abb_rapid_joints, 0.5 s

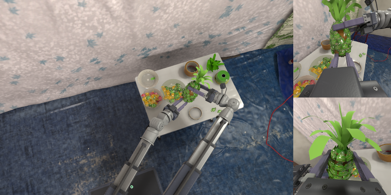R joints 55 125 125 79 -93 127, 605 -564 232, 78 60 -19, 39 -70 -60, 69. L joints -49 99 112 32 -27 -29, 546 -490 185, 40 -83 -39, -88 -47 10, 23. Torso joints 289. Camera 209 -150 1457, 32 -11 -94, -32 -95 0
T_ROB_R: MoveAbsJ [55.4,125.2,125.2,79.0,-92.7,127.0], vmax, fine, tool0;
T_ROB_R: g_MoveTo 68.5;
T_ROB_L: MoveAbsJ [-49.0,98.8,112.2,32.4,-27.3,-29.4], vmax, fine, tool0;
T_ROB_L: g_MoveTo 23.4;
Set_torso [288.6];

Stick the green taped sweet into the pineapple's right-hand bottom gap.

T_ROB_R: MoveAbsJ [55.4,125.2,125.2,79.0,-92.8,127.0], vmax, fine, tool0;
T_ROB_R: g_MoveTo 28.8;
T_ROB_L: MoveAbsJ [-47.4,71.8,85.1,42.5,-24.5,-38.7], vmax, fine, tool0;
